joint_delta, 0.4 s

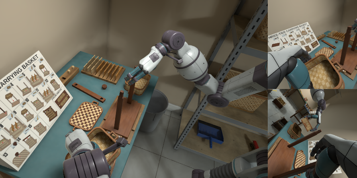R joints 22 23 4 125 60 -82 -59, 593 -202 223, 50 8 -86, 23 95 23, 47, tips 21 24 153, 30 91 155, 6 91 155. L joints 75 63 -77 112 77 -42 27, 628 181 186, -15 -31 -94, -90 44 0, 119, tips 23 24 147, 30 -117 154, 6 -115 154. Torso joints 542. Base. Camera 487 456 795, 10 -71 -69, -95 -28 15

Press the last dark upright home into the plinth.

R538482507450533444633533t500483500i500518500m500518500 L500500500500501500500486t498495501i501501500m500513499 B500500500
